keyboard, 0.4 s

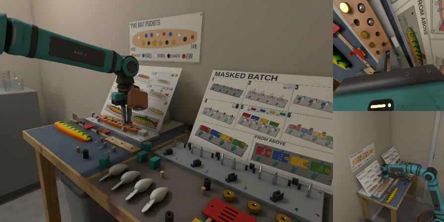R -162 255 795, 0 100 0, 82 0 57, 10. Base. Camera 300, 1 26 97, 100 -3 0

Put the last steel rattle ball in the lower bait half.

> f1 z15
